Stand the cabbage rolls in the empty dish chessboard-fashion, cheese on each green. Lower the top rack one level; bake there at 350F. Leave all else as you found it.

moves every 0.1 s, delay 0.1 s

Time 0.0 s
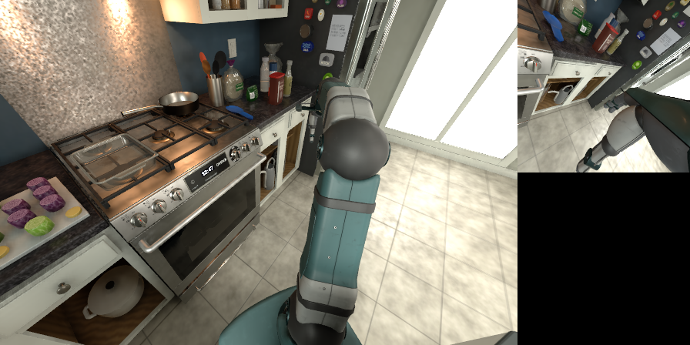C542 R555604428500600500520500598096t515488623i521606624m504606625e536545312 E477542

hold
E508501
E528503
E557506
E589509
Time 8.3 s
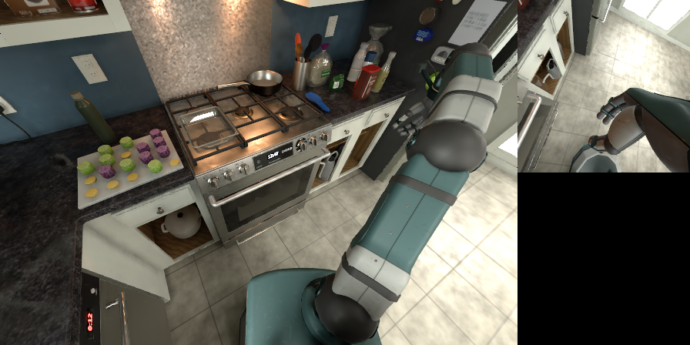C550 R626608390442582503582558503030t515524624i524569625m507570625e581561312 E500550

R500501499496507503500
R500501500
hold
hold
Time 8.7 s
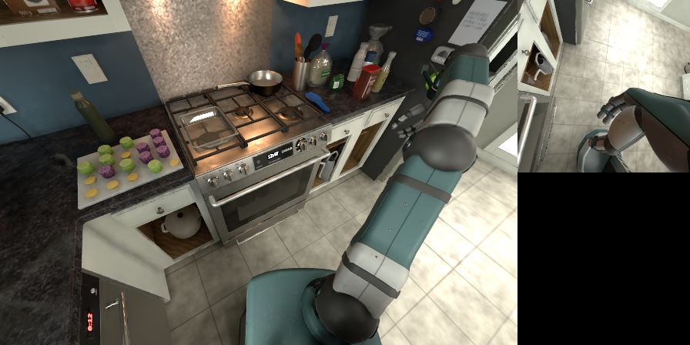C550 R625609390440580505579560493034t515522624i524571625m507571625e582564314 E500550

hold
B500500503
B500500509
B500500517
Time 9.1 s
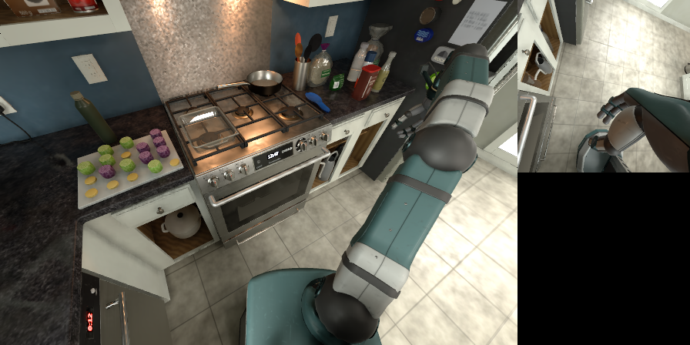C550 R625609390440580505579560493034t515522624i524571625m507571625e582563314 E500550

B500500525
R499500501 B500500531
B500500537
B500500543
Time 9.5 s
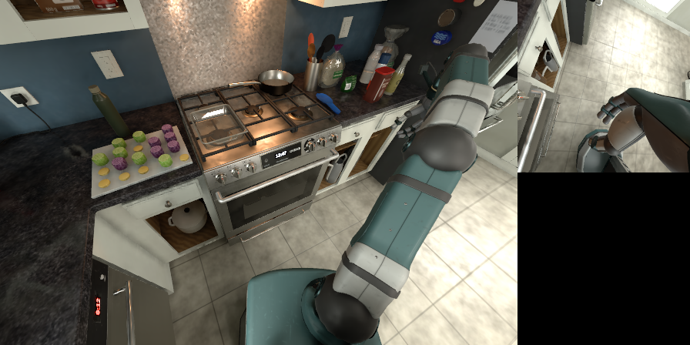C550 R625609390440580505579560493034t515522624i524571625m507571625e581564315 E500550

B500500549
R499500500 B500500554
B500500560
B500500565
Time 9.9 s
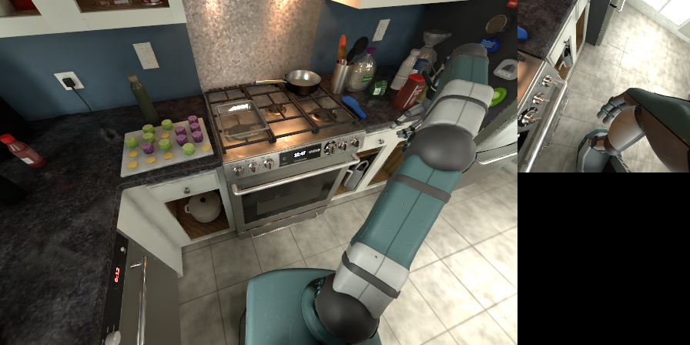C550 R625609390440580505579560493034t515522624i524571625m507571625e582564314 E500550

B500500569
B500500572
B500500576
R499500500 B500500579
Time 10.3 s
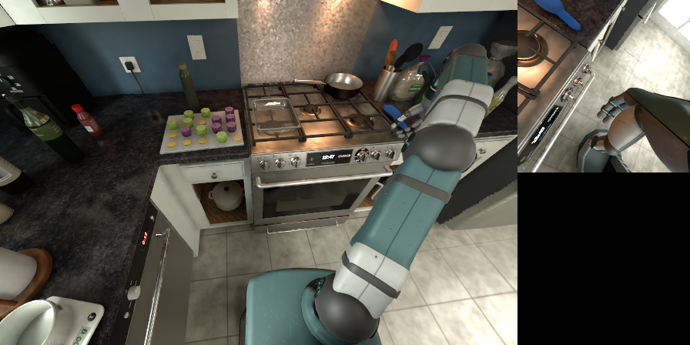C550 R625609390440580505579560493034t515522624i524571625m507571625e582563314 E500550

B500500581
B500500583
R500499500 B500500584
B500500585
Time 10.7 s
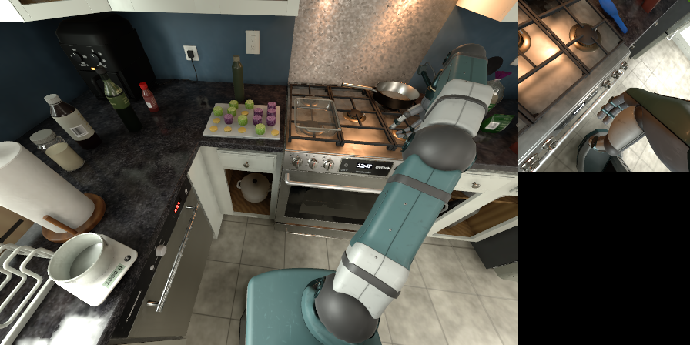C550 R625609390440580505579560493034t515522624i524571625m507571625e582563314 E500550

B500500585
R500500500 B500500585
B500500584
B500500582
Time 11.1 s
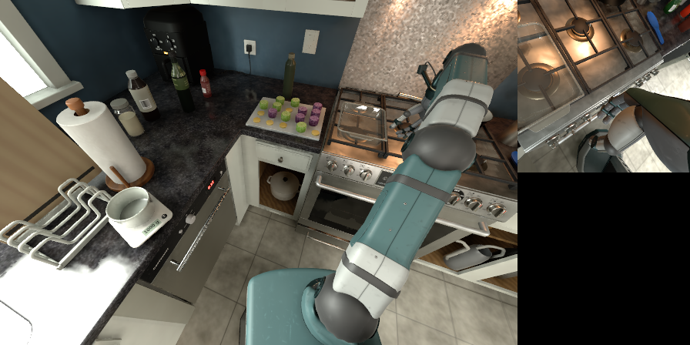C550 R625609390440580505579560493034t515522624i524571625m507571625e582563314 E500550

B500500579
B500500577
B500500574
B500500570
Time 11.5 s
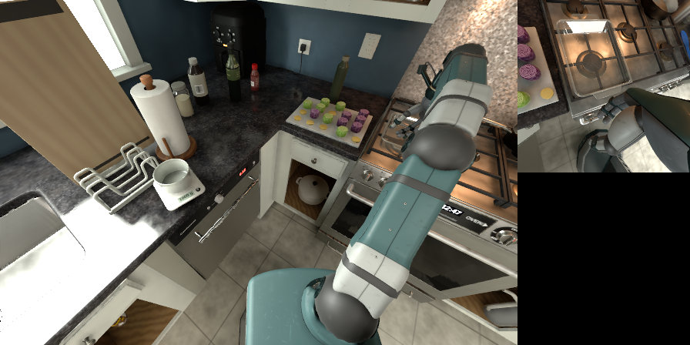C550 R625609390440580505579560493034t515522624i524571625m507571625e582563314 E500550

B500500565
B500500561
B500500556
R501500499 B500500551
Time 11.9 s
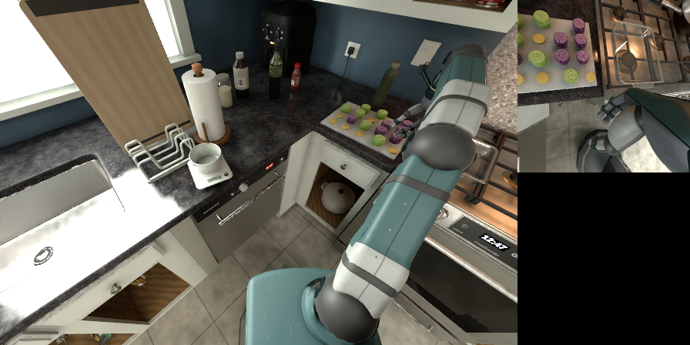C550 R625609390440580505579560493034t515522624i524571625m507571625e582563314 E500550

B500500545
B500500539
B500500532
B500500525
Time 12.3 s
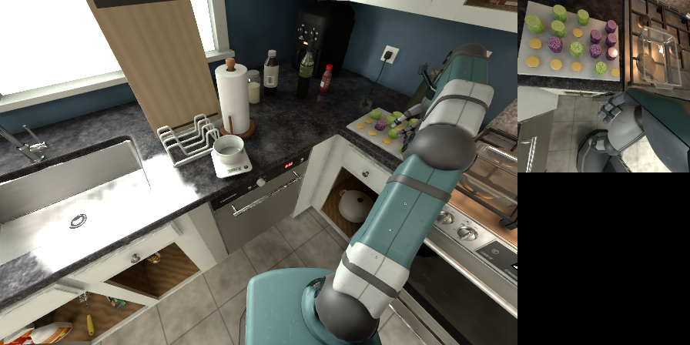C550 R625609390440580505579560493034t515522624i524571625m507571625e582563314 E500550

R501500500 B500500518
B500500512
R501500499
B502500497
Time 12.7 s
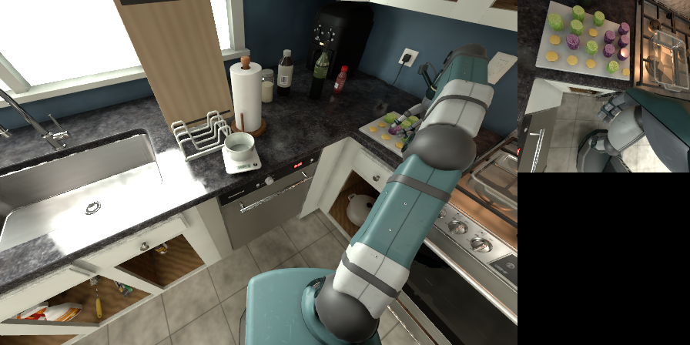C550 R625609390440580505579560493034t515522624i524571625m507571625e582563314 E500550

B506500487
B512500476
R501500501 B517500466
B522499458
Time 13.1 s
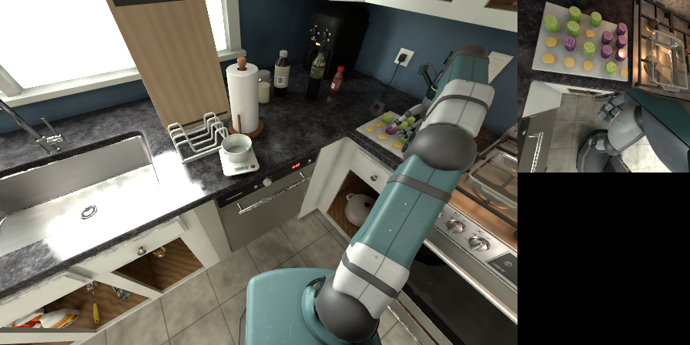C550 R625608390440580505580560493034t515522624i524571625m507571625e582563314 E500550

R501500500 B526499450
R501501500 B530498443
R501501500 B533498436
B536498430
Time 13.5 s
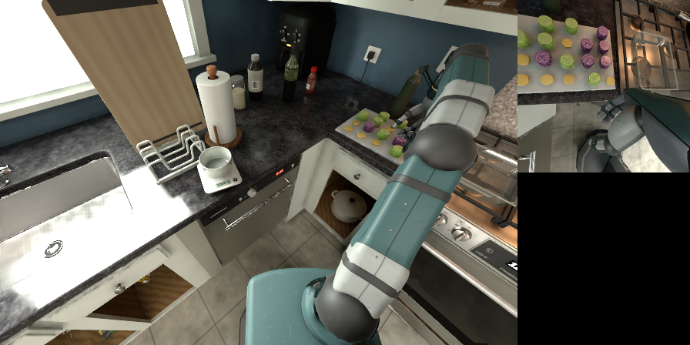C550 R626608390440580505580560493034t515522624i524571625m507571625e582564314 E500550

R501500500 B538497426
B540497422
B541497421
B542497420
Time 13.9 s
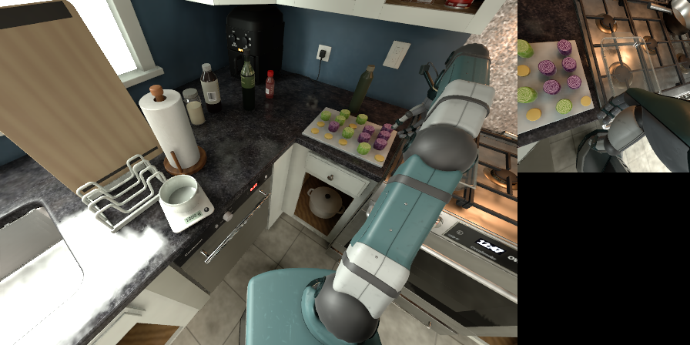C550 R626608389440580505580560493034t515522624i524571625m507571625e582564314 E500550

B542497420
B542497421
B540497423
B538497427
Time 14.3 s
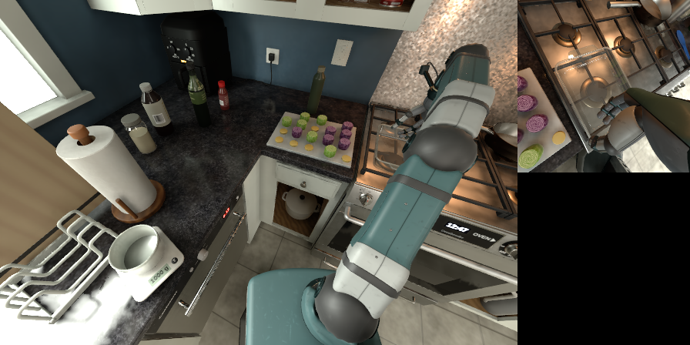C550 R626608389440580505579560493034t515522624i524571625m507571625e584564315 E500550

B535497433
B532497439
B528498446
B525498454
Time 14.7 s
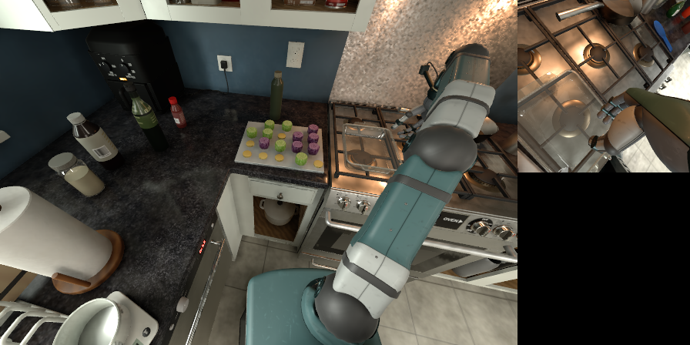C550 R626609389440580505579560493034t515522624i524571625m507571625e584564314 E500550

R499500500 B521498462
R499500500 B516499470
B510499480
R499499499 B505499488
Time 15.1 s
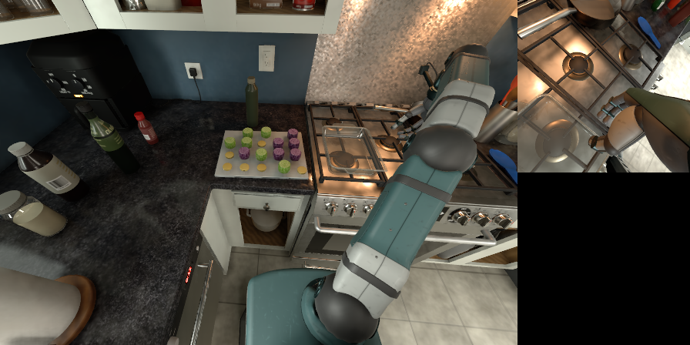C550 R626609389440580504579560493034t515522624i524571625m507571625e582564314 E500550

R499499500
hold
hold
hold
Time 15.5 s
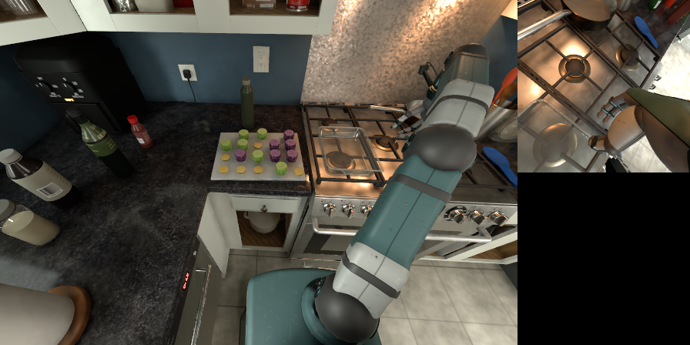C550 R625608390440580505579560493034t515522624i524571625m507571625e582564314 E500550

hold
hold
hold
R495501501500493500500 B500500500
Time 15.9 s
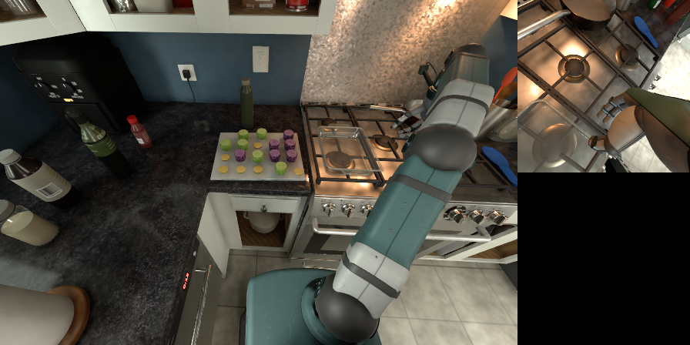C550 R625608390440580505579560493034t515522624i524571625m507571625e582564314 E500550

R490503503500485500500
R487503504500482500500
R487503503500481500500
R487503503500481500500
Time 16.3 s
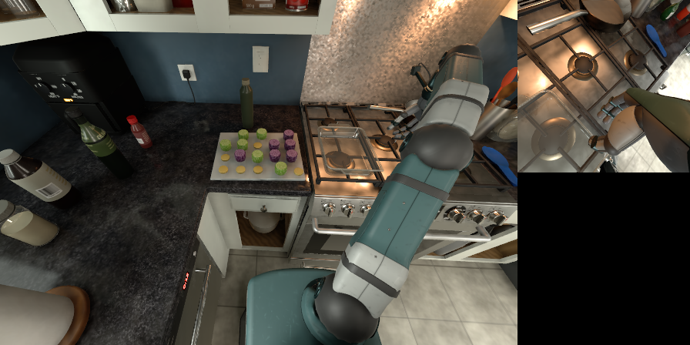C550 R621610390440580492579560510034t515522624i524571625m507571625e580563315 E500550

R487503503500481500500
R487504503500481500500
R487504503500481500500
R486503503500482500500
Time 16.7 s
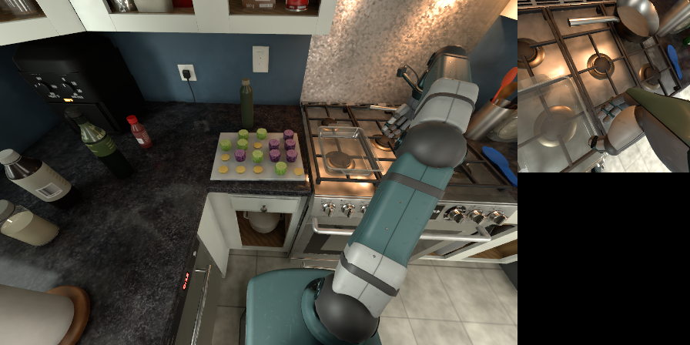C550 R617611391444580477574560530034t515522624i524571625m507571625e578563316 E500550

R486503503500482500500
R487503503500481500500
R487503503500481500500
R487503502500481500500
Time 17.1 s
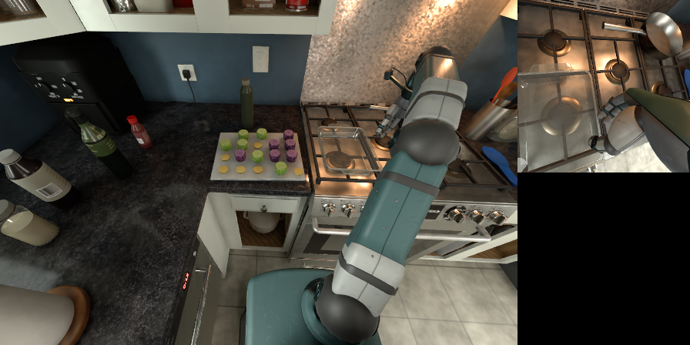C550 R610613392454580461561560551034t515522624i524571625m507571625e575563317 E500550

R486503502500482500500
R486504503500482500500
R486504503500481500500
R486503502500481500500
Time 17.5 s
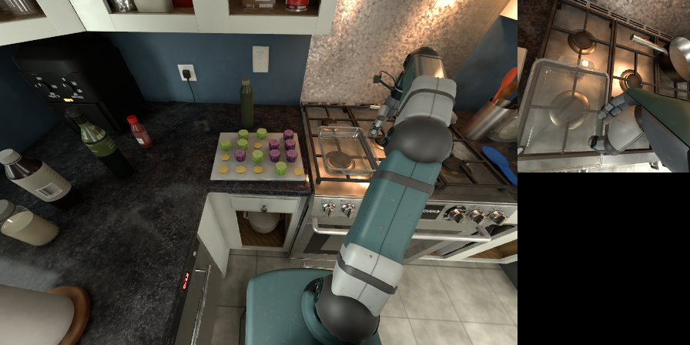C550 R605614392466580450544560566034t515522624i524571625m507571625e572562318 E500550

R486503502500482500500
R486503502500482500500
R486503502500481500500
R487503501500481500500
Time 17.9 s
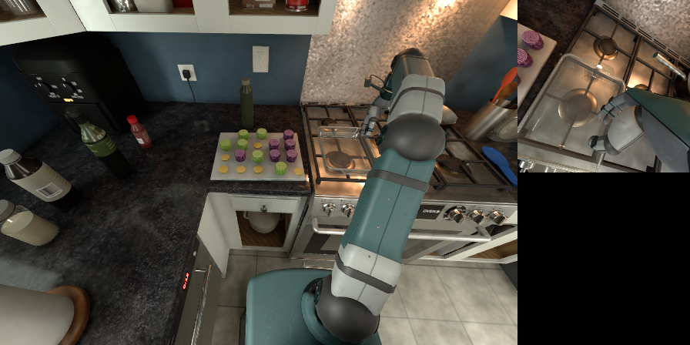C550 R600615393480580443527560575034t515522624i524571625m507571625e570561319 E500550

R487503501500481500500
R486503502500482500500
R486503502500482500500
R486503501500481500500
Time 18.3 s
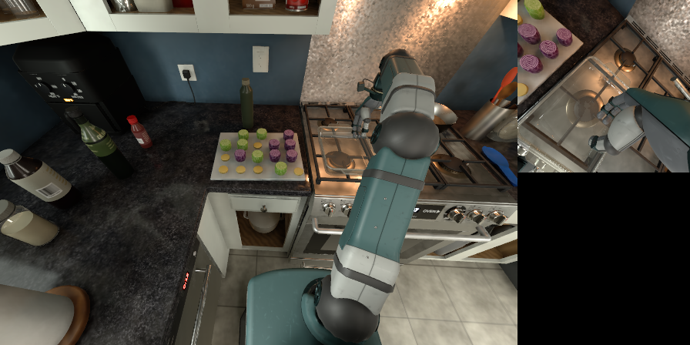C550 R595617393497580440504560580034t515522624i524571625m507571625e567560319 E500550

R487503501500481500500
R486503501500482500500
R486503501500482500500
R486503501500481500500
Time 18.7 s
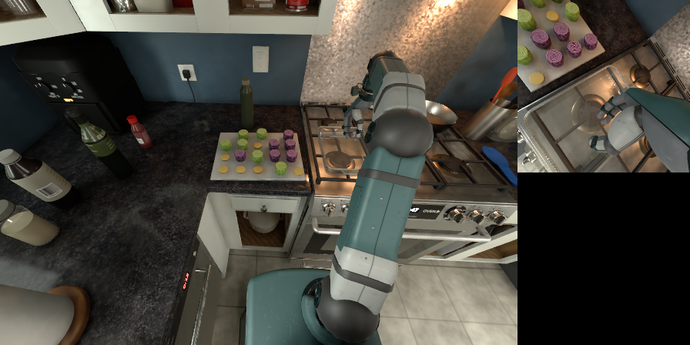C550 R589618394516580442479560577034t515522624i524571625m507571625e562558318 E500550

R486503501500481500500
R487503500500482500500
R487503500500482500500
R487503500500481500500
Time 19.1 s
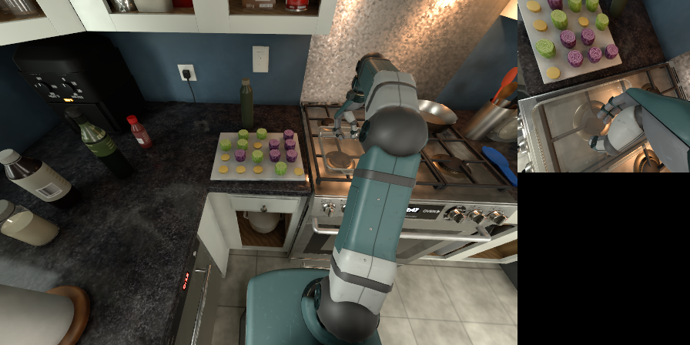C550 R584620394529580447461560570034t515522624i524571625m507571625e560557318 E500550

R486504500500481500500
R486504500500482500500
R487503500500482500500
R487503500500481500500
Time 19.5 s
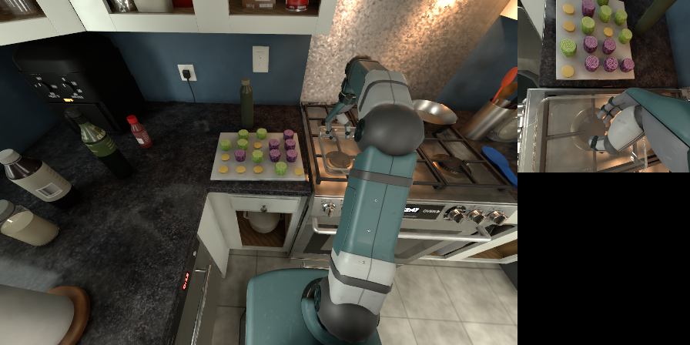C550 R579621395543580458443560556034t515522624i524571625m507571625e556555317 E500550

R487503500500481500500
R487503500500481500500
R487503500500481500500
R487503499500482500500
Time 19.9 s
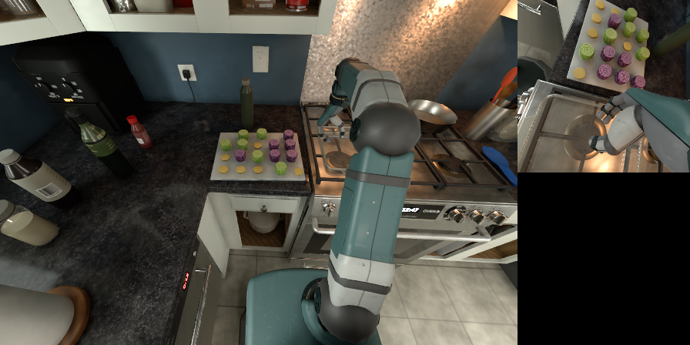C550 R574622396553580472430560538034t515522624i524571625m507571625e553554316 E500550

R487503499500482500500
R488503500500481500500
R488504500500482500500
R491512499500486500500
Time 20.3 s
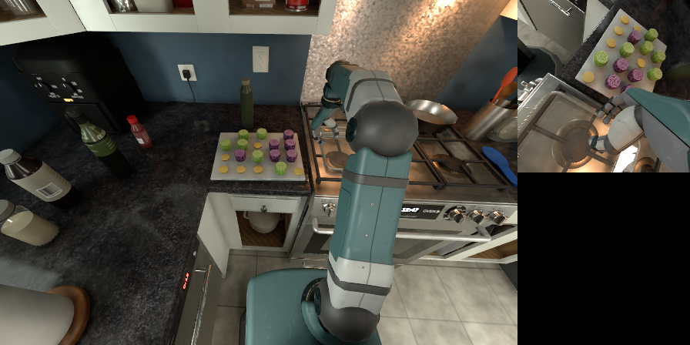C550 R568624396559580488422560517034t515522624i524571625m507571625e550552314 E500550

R495521499500490500500
R499526500500494500500
R502527500
R504525500
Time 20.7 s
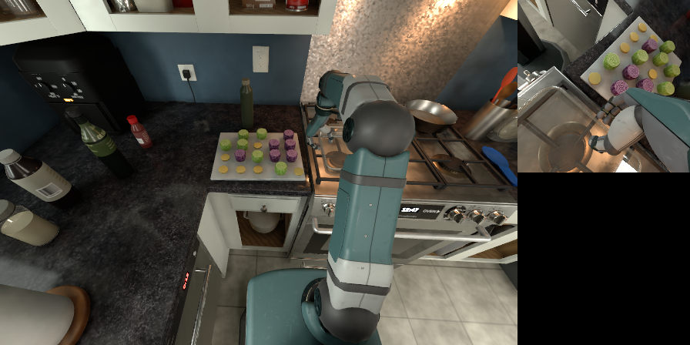C550 R566633396560580498420560503034t515522624i524571625m507571625e549552315 E500550

R504521500t500504500i500496500m500496500
R502514500
R501506499t500504500i500496500m500496500
R501502500t500504500i500496500m500496500
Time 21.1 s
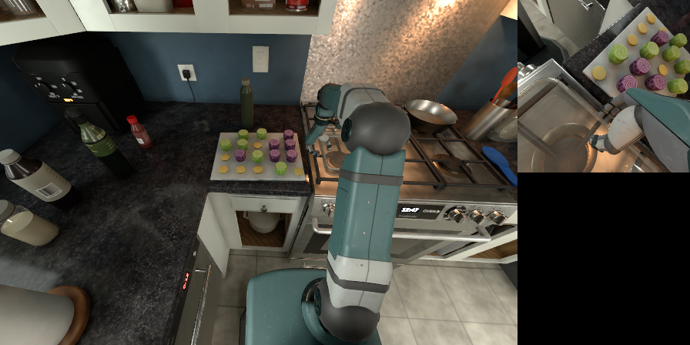C550 R567641396560580498420560503028t515525624i524569625m507568625e550554316 E500550

R501502500i500496500m500496500
R501503500t500503500i500496500m500496500
Rt500504500i500496500m500496500
R501502500i500496500m500496500
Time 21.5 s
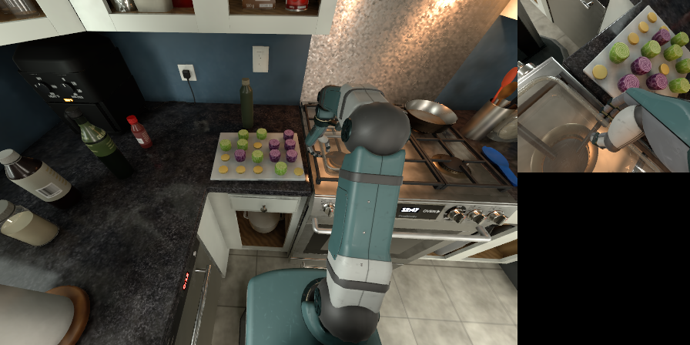C550 R568642396560580498420560504020t515529624i524564625m507563625e550554316 E500550

R501503500t500504500i500496500m500501500
Rt500504500i500501500m500501500
Rt500504500
Rt500504500
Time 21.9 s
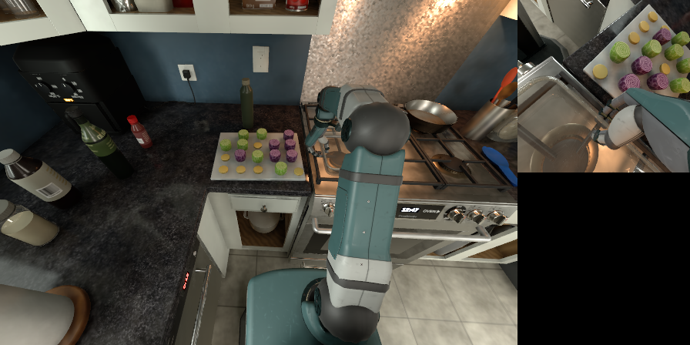C550 R568642396560580498420560504012t516534624i524561625m506560624e550554317 E500550

Rt499504500m500502501
Rt499502500
Rt501511496i499494498m500496498
Rt503524489i498487496m499489495
Rt504532483i497483494m499484492
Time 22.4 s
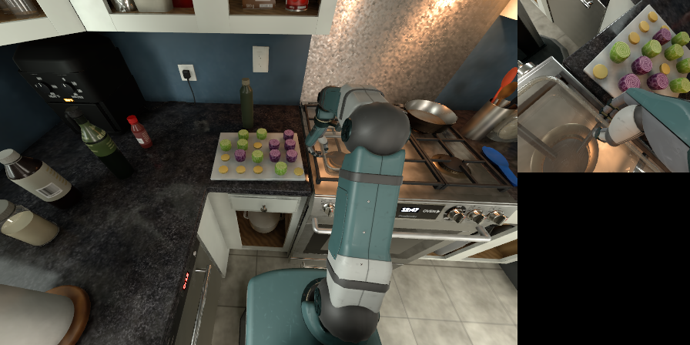C550 R568642396560580498420560504008t515538624i524561625m506560624e550554317 E500550

R500499500t504528485
R501492500500502500500m499484492
R504484500500504500500t503526486i498485494
R510484501500511500500
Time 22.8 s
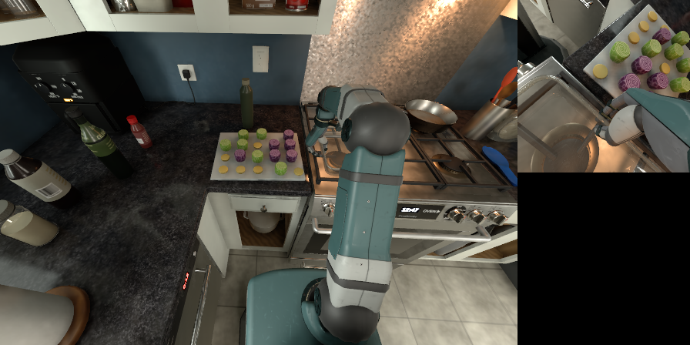C550 R568641396560580496420560505002t516543622i523560625m507560624e550554316 E500550

R515488502500518500500
R518494503500521500500
R520496502501522500500
R521497501501523500500
